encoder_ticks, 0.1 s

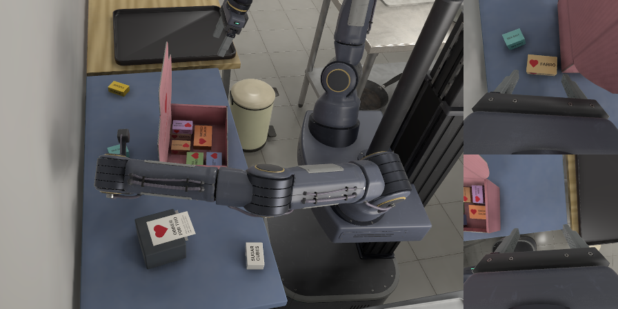R joints 28 -2 20 106 -16 55 -9, 427 -319 173, 34 3 -94, 9 -100 0, 91. L joints 12 67 38 34 -16 88 -90, 655 114 64, -9 -62 -78, -99 14 0, 90. Torso joints 306. Base. Camera 523 818 926, -10 -66 -74, -99 7 7
2366,2023,2277,3250,1861,2669,1941,91,2180,2814,2483,2433,1867,3045,1027,90,306,0,0,2048

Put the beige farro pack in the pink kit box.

2366,2023,2277,3249,1861,2669,1941,91,2171,2822,2464,2482,1850,2987,1042,90,306,0,0,2048
